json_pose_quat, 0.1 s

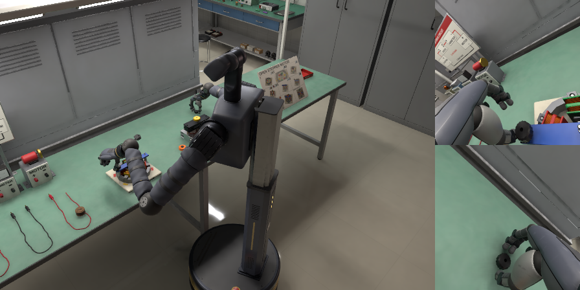R 518 -601 800, 0 -1 -100, 94 -33 0, 40, tips 15 19 124, 23 75 125, 6 74 125, -10 41 66, -21 39 59. L 609 181 892, 25 1 -97, -97 -5 -25, 40, tips 9 -16 125, 24 -71 125, 6 -72 125, -10 -40 66, -21 -39 59. Base. Camera -388 1216 1997, 31 -75 -59, -92 -39 1
{"right": {"position": [0.518, -0.601, 0.800], "rotation": [0.003, 0.817, 0.577, -0.003], "gripper": 0.040, "thumb": [0.015, 0.019, 0.124], "index": [0.023, 0.075, 0.125], "middle": [0.006, 0.074, 0.125], "ring": [-0.010, 0.041, 0.066], "little": [-0.021, 0.039, 0.059]}, "left": {"position": [0.609, 0.181, 0.892], "rotation": [0.092, -0.720, 0.682, -0.088], "gripper": 0.040, "thumb": [0.009, -0.016, 0.125], "index": [0.024, -0.071, 0.125], "middle": [0.006, -0.072, 0.125], "ring": [-0.010, -0.040, 0.066], "little": [-0.021, -0.039, 0.059]}, "base": [0.000, 0.000, 0.000]}

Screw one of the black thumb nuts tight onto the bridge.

{"right": {"position": [0.518, -0.602, 0.799], "thumb": [0.015, 0.019, 0.125], "index": [0.023, 0.074, 0.125], "ring": [-0.010, 0.041, 0.065]}, "left": {"position": [0.617, 0.164, 0.893], "rotation": [0.091, -0.720, 0.682, -0.088], "gripper": 0.032, "thumb": [0.013, -0.025, 0.123], "little": [-0.021, -0.040, 0.059]}}
